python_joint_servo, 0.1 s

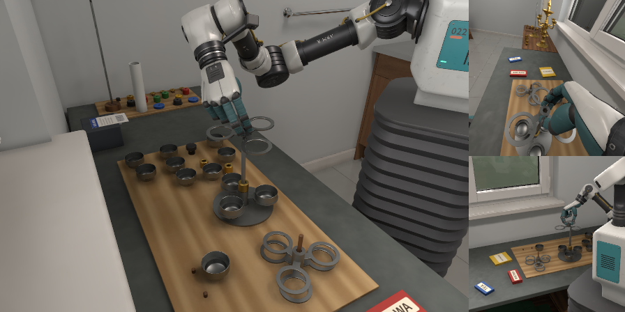R joints 36 55 101 92 -95 -1, 475 -350 1019, -20 34 -92, 85 53 1, 17, tips 15 31 124, 23 63 125, 6 64 125, -10 43 56, -22 42 51. Torso joints 304. Base. Camera 1007 -39 1320, -72 -46 -52, -53 85 0
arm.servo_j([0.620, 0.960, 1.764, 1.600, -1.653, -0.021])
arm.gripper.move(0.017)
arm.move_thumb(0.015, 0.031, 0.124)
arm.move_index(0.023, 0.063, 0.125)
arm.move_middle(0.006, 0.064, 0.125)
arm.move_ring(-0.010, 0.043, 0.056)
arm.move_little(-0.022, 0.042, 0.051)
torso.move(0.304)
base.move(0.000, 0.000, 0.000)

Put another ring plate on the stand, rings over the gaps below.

arm.servo_j([0.605, 0.992, 1.731, 1.658, -1.654, -0.084])
arm.gripper.move(0.003)
arm.move_thumb(0.016, 0.049, 0.118)
arm.move_index(0.022, 0.053, 0.122)
arm.move_middle(0.006, 0.054, 0.121)
arm.move_ring(-0.011, 0.042, 0.057)
